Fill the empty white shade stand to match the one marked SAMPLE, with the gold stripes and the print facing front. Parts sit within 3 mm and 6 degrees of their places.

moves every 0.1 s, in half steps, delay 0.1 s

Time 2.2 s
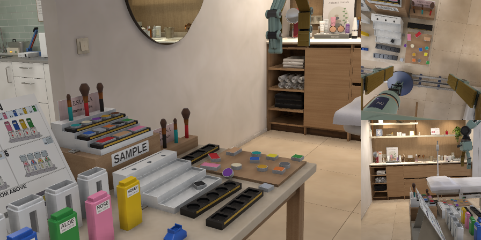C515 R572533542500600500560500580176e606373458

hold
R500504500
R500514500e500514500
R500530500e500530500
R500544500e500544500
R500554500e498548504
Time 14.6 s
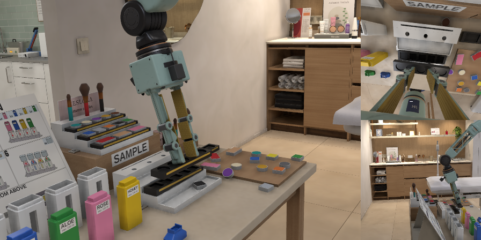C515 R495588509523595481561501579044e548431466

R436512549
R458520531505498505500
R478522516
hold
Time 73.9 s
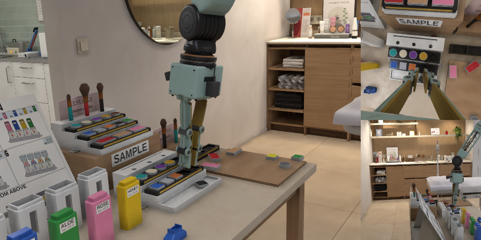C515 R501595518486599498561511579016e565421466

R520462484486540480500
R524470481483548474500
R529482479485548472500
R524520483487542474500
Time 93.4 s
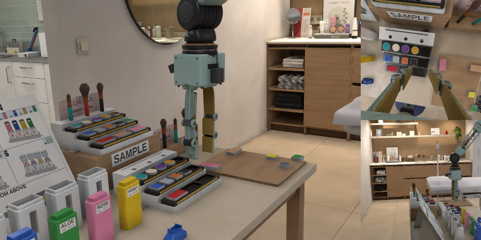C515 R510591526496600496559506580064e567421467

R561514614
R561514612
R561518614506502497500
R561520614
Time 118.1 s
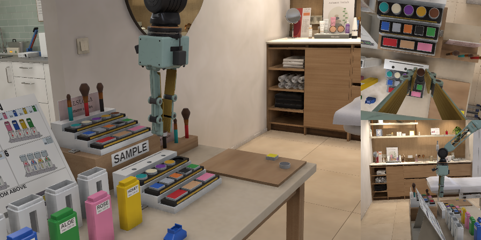C515 R486580539490600500559506581028e561426471

R532556482
R515544492496500500500
R504530496
R500514498
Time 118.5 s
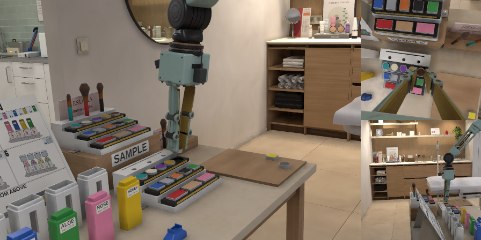C515 R494591534486599498559510580028e563426473

R500506500
hold
hold
R500508500
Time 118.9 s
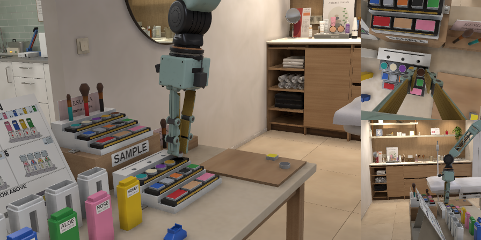C515 R494593534486599497559510580028e563427474

R500514500500500498500
R500514500
R500508498
R504502500
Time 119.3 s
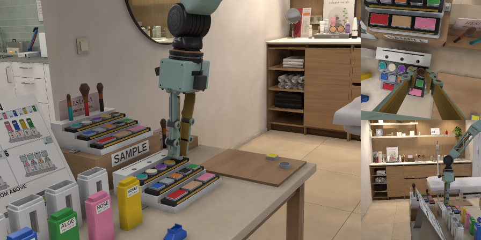C515 R494595534487599497559510580028e562428475

R504502500
R502504502495500493500
R496506502489498487510
R496506504489498487508
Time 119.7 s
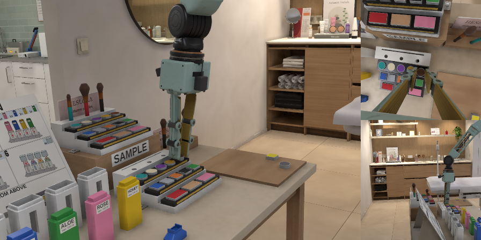C515 R495595534488599497559510580028e561428475

hold
R500500500
hold
hold
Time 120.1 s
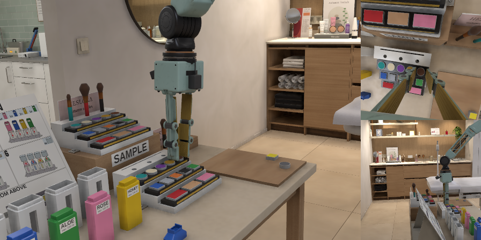C515 R494596535494599492559510580036e558432478

hold
R500478500
R499454506500496500500
R494428536504480500500
R486426569504460500484
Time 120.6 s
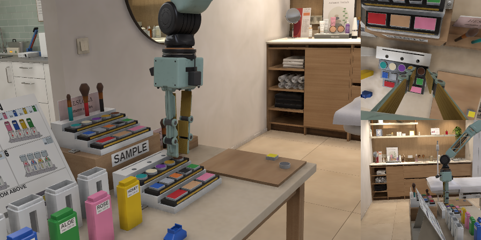C515 R494592535494599492558510581036e560430476

R480436588504444500500
R479450592506438501500
R481464590506438503500
R482468586508438503500
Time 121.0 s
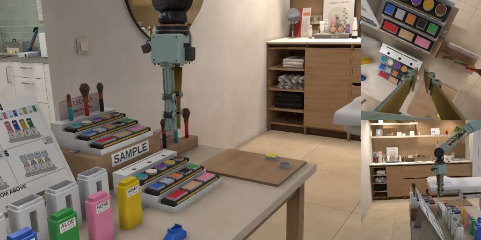C515 R491578551496600493527508596020e560432480

R482476586508438501500
R480478584508436501500
R482484586508436501500
R482490588508438501500
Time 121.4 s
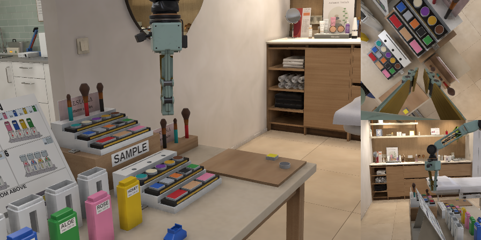C515 R487572568497600495483504598020e557439488

R481498592508438501500
R481514594506438501500
R481544590506438499500
R482570581506440499500
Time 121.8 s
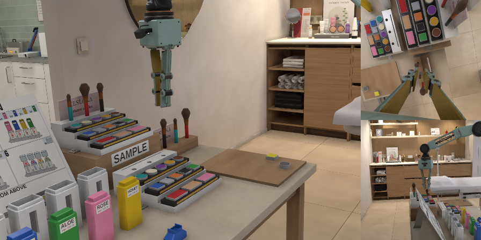C515 R483571586499600497442502581020e553451499

R488582553506458501500
R495572526506478501500
R499544506506492503500
R498522502
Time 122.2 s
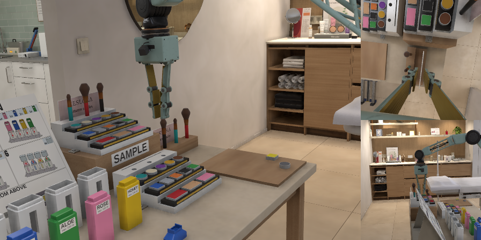C515 R481584598500600498420502560020e548466509

hold
hold
hold
hold
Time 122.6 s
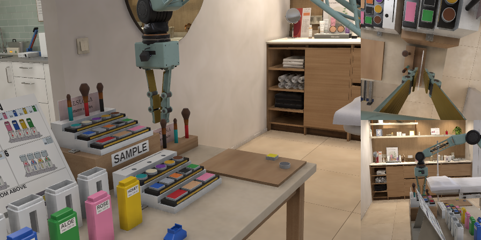C515 R481587598499600500419500559020e548465508

R500528500
R500552500502500500500
R498554500
R500530500502500500480
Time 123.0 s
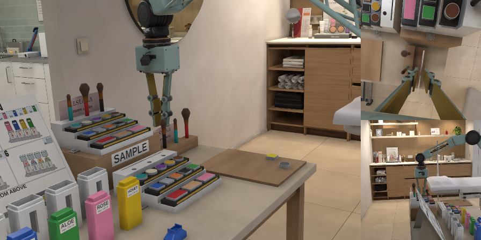C515 R481592598499600500420499559020e548466509

R500510500
R500506500500500500500
hold
hold
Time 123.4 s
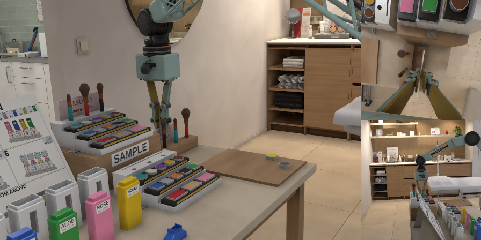C515 R481596598499600501420499559002e547468510

hold
R500496500
R500476500
R500450500
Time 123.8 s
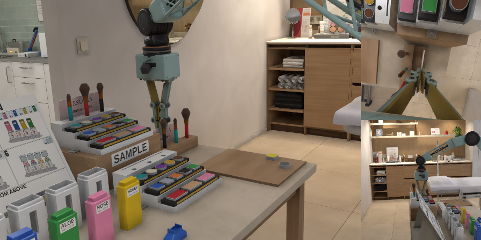C515 R481596598499600501420499559002e547468510

R500410500
R500382498
R501364494
R498370486
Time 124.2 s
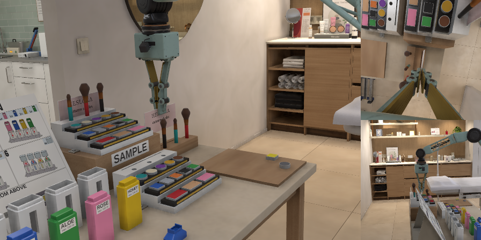C515 R481576598499600502420498559002e549461506

R493388457
R489408422496500500500
R483446391
R480484377
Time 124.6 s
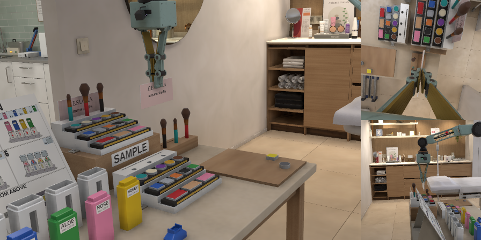C515 R479555587498600501420498559002e553450497

R477518368
R479532369494500499500
R481542373
R482550379494500501500
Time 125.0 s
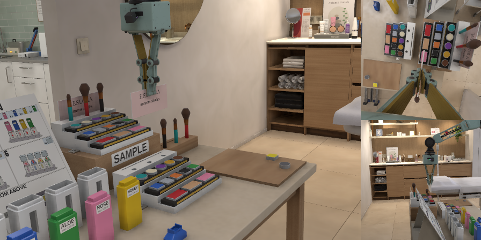C515 R475559560498600501420498559002e553436481

R480556381494500501500
R481560385
R485558404
R489550426
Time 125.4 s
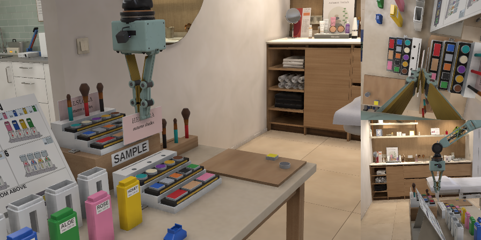C515 R471570536498600499420499560002e552430469

R493540457
R498532480
R501516494496500502500
hold
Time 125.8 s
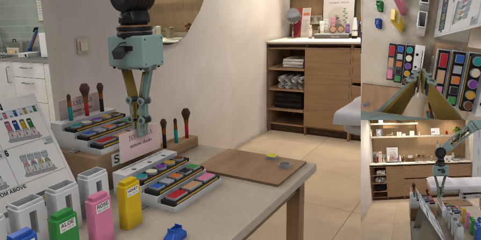C515 R470578528498600498420500559002e549430466

R500498500
hold
hold
R500504500
R500510500
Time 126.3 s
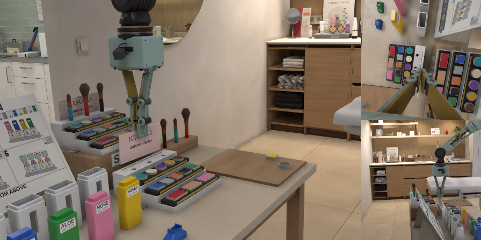C515 R470578528498600497420500560002e549431467

R500514500
R500510500
R500506500
hold
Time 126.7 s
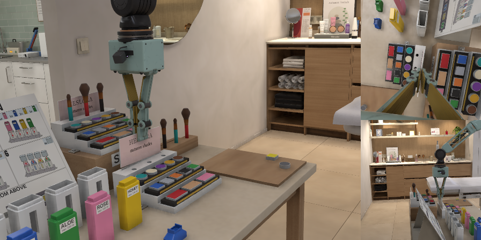C515 R470580528498600497420500560002e548431467

R502502500
R502504500
R502504500
R502504502
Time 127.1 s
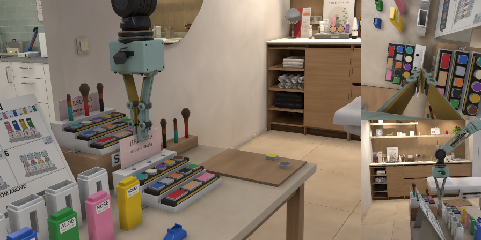C515 R470581528498600498420500560002e548431467

R502502504
R500506502502500498500
R498508500504500496500
R498512498
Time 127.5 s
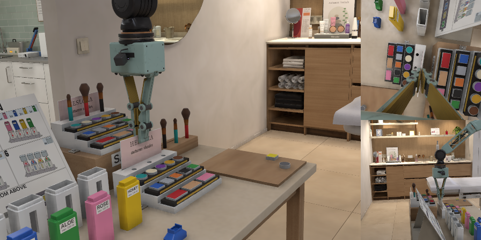C515 R470582528498600498420500560002e548432468

R498512498504500496500
R498512498
R500512498
R500512500
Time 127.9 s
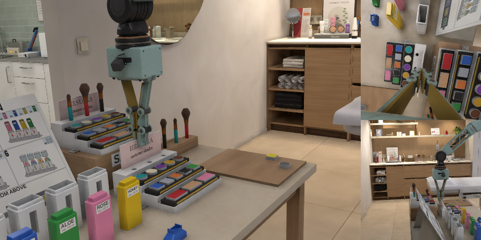C515 R470584528500600500420500560002e546433467

R500508500
hold
hold
R500500500500500500510
R500500500500500500508
